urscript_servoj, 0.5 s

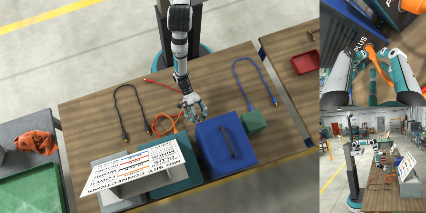R joints 26 75 101 148 58 21, 652 -160 89, 87 8 -49, -49 29 -82, 43, tips 0 -29 146, 28 -9 147, 18 23 147, -17 24 147, -28 -9 147. Torso joints 916. Base. Camera 1017 -365 1490, -34 2 -94, 32 94 -10
servoj([0.4504, 1.3149, 1.7708, 2.5819, 1.0137, 0.3736])
rq_move(185)
set_thumb([0.000, -0.029, 0.146])
set_index([0.028, -0.009, 0.147])
set_middle([0.018, 0.023, 0.147])
set_ring([-0.017, 0.024, 0.147])
set_little([-0.028, -0.009, 0.147])
set_torso([0.916])
set_base([0.000, 0.000, 0.0000])

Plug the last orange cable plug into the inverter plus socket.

servoj([0.5328, 1.1584, 2.0161, 2.5269, 1.0856, 0.3202])
rq_move(186)
set_index([0.027, -0.009, 0.147])
set_middle([0.017, 0.024, 0.147])
set_ring([-0.018, 0.023, 0.147])
set_little([-0.027, -0.009, 0.147])
